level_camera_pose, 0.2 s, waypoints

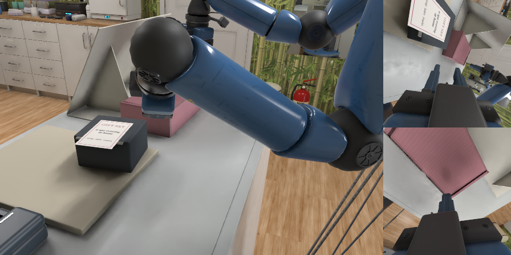R 13 241 895, -5 100 2, -62 -5 78, 0. L -58 215 542, -11 61 78, 1 -79 62, 36. Base. Camera 381, 1 44 90, 100 -3 0
R503560474495600502438495578000 L485554386489561578501421562036 B500500500

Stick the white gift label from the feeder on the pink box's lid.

R501560477497600502459497591000 L480554377489549586494413549036
